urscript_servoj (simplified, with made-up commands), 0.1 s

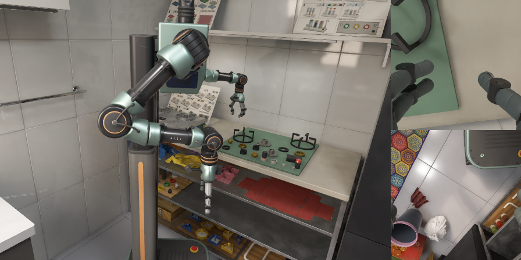R joints -52 19 135 12 -81 -76, 154 -276 867, 0 0 -100, 0 100 0, 126, tips 0 -75 146, 12 74 147, -12 74 147. L joints 8 56 66 55 -84 -68, 414 632 927, 0 0 -100, -66 75 0, 48, tips 0 33 146, 12 -32 147, -12 -32 147. Torso joints 837. Base. Camera 63 -1134 1446, 4 94 -34, 100 -3 5
right: servoj([-0.9093, 0.3333, 2.3587, 0.2034, -1.4195, -1.3330])
right: rq_move(0)
right: set_thumb([0.000, -0.075, 0.146])
right: set_index([0.012, 0.074, 0.147])
right: set_middle([-0.012, 0.074, 0.147])
left: servoj([0.1427, 0.9695, 1.1479, 0.9610, -1.4675, -1.1918])
left: rq_move(157)
left: set_thumb([0.000, 0.033, 0.146])
left: set_index([0.012, -0.032, 0.147])
left: set_middle([-0.012, -0.032, 0.147])
set_torso([0.837])
set_base([0.000, 0.000, 0.0000])

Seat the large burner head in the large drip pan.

right: servoj([-0.9123, 0.3216, 2.3622, 0.1934, -1.4212, -1.3400])
left: servoj([0.1390, 0.9730, 1.1446, 0.9676, -1.4613, -1.1955])
left: set_index([0.012, -0.032, 0.146])
left: set_middle([-0.012, -0.033, 0.147])
set_base([0.018, -0.031, -0.0954])
